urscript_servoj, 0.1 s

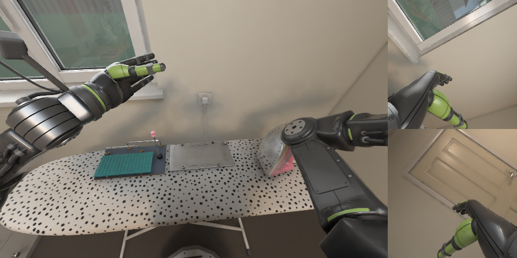R joints 76 18 40 138 -36 -75 45, 193 -616 1424, 66 -74 16, -75 -65 9, 96, tips 15 -12 123, 21 106 124, 4 106 125, -13 107 122, -28 104 102. L joints 63 46 -40 137 31 -56 154, 450 37 1324, 30 -94 16, -95 -28 13, 96, tips 15 12 123, 21 -106 124, 4 -106 125, -13 -107 122, -28 -104 102. Torso joints 458. Base. Head -6 43. Camera 103 -19 1432, 73 -7 -68, -10 -100 -1
servoj([1.3226, 0.3171, 0.7055, 2.4032, -0.6332, -1.3029, 0.7820]) # right
rq_move(0) # right
set_thumb([0.015, -0.012, 0.123]) # right
set_index([0.021, 0.106, 0.124]) # right
set_middle([0.004, 0.106, 0.125]) # right
set_ring([-0.013, 0.107, 0.122]) # right
set_little([-0.028, 0.104, 0.102]) # right
servoj([1.1067, 0.8020, -0.7068, 2.3944, 0.5326, -0.9755, 2.6798]) # left
rq_move(0) # left
set_thumb([0.015, 0.012, 0.123]) # left
set_index([0.021, -0.106, 0.124]) # left
set_middle([0.004, -0.106, 0.125]) # left
set_ring([-0.013, -0.107, 0.122]) # left
set_little([-0.028, -0.104, 0.102]) # left
set_torso([0.458])
set_base([0.000, 0.000, 0.0000])
set_head([-0.0990, 0.7504])

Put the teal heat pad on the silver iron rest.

servoj([1.3201, 0.3202, 0.7168, 2.3962, -0.6254, -1.2977, 0.7834]) # right
servoj([1.1129, 0.7907, -0.7133, 2.3925, 0.5286, -0.9848, 2.6785]) # left
set_base([0.000, 0.002, 0.0002])
set_head([-0.1004, 0.7496])
